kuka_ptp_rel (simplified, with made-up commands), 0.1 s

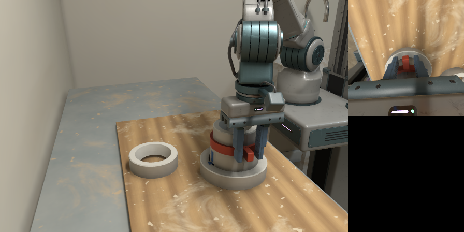R joints -24 41 37 87 -27 61 -23, 445 419 97, 1 0 -100, 100 0 1, 34. Torso joints 504. Base. Camera 703 919 416, -19 -90 -39, -97 22 -3

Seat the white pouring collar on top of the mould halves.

PTP_REL {A1 0.10, A2 -0.62, A3 0.28, A4 -0.69, A5 0.50, A6 1.21, A7 -0.39}
